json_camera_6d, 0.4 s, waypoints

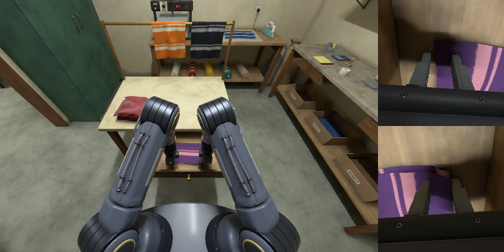R 101 213 869, 0 64 77, -1 77 -64, 30. L -101 219 865, 0 64 77, 0 -77 64, 30. Base. Head 0 50. Camera 1508, 0 -64 -77
{"right": {"position": [0.101, 0.213, 0.869], "rotation": [1.000, 0.004, -0.004, -0.006, 0.769, -0.639], "gripper": 0.030}, "left": {"position": [-0.101, 0.219, 0.865], "rotation": [-1.000, 0.000, 0.004, 0.002, -0.769, 0.640], "gripper": 0.030}, "base": [0.000, 0.000, 0.000], "head": [0.000, 0.872]}

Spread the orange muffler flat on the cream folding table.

{"right": {"position": [0.101, 0.212, 0.844], "rotation": [1.000, 0.005, -0.004, -0.007, 0.768, -0.641], "gripper": 0.030}, "left": {"position": [-0.101, 0.217, 0.840], "rotation": [-1.000, -0.001, 0.003, 0.003, -0.767, 0.641], "gripper": 0.030}, "base": [0.000, -0.001, 0.000], "head": [0.002, 0.871]}
